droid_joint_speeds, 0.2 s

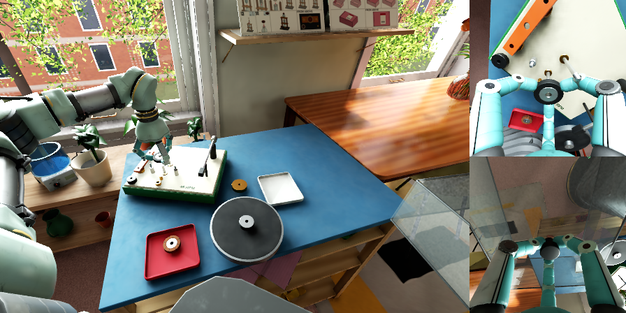R joints 126 59 -94 107 -119 142 86, 398 -333 302, 0 0 -100, 0 100 0, 15, tips 0 -13 144, 14 10 144, -13 10 145. L joints 103 67 -101 88 -121 110 -13, 483 468 111, 0 0 -100, 100 4 0, 39, tips 0 29 132, 24 -12 133, -25 -12 132. Torso joints 250. Base. Head 24 38. Camera 104 35 533, 72 32 -62, 41 -91 0

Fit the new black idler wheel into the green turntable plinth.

[0.00, 0.00, 0.00, 0.00, 0.00, 0.00, 0.00, 0.71, 0.000, 0.000, 0.005, 0.000, 0.000, 0.000, 0.000, 0.000, 0.000, -0.16, 0.01, 0.03, 0.00, 0.02, -0.18, 0.09, 0.83, 0.000, 0.000, 0.000, 0.000, 0.000, 0.000, 0.000, 0.000, 0.000, 0.000, 0.000, 0.000, 0.00, 0.00, 0.00]
